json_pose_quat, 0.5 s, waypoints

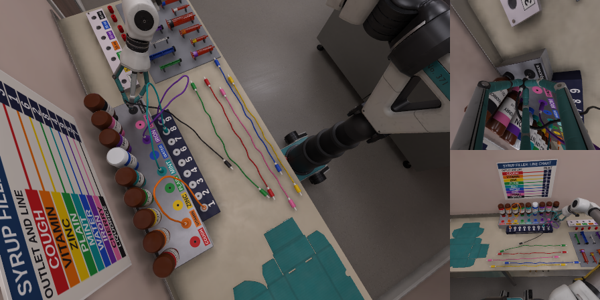R 707 -459 103, 50 22 -83, -59 79 -15, 8, tips 0 -12 198, 5 3 197, -10 8 199. Base. Camera 624 -16 784, -18 -20 -96, -88 48 7
{"arm": {"position": [0.707, -0.459, 0.103], "rotation": [0.287, -0.323, 0.902, 0.019], "gripper": 0.008, "thumb": [0.000, -0.012, 0.198], "index": [0.005, 0.003, 0.197], "middle": [-0.010, 0.008, 0.199]}, "base": [0.000, 0.000, 0.000]}

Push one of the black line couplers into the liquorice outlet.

{"arm": {"position": [0.707, -0.459, 0.091], "rotation": [0.277, -0.286, 0.917, 0.031], "gripper": 0.000, "thumb": [0.000, -0.005, 0.196], "index": [-0.002, -0.001, 0.194], "middle": [0.000, 0.000, 0.195]}}
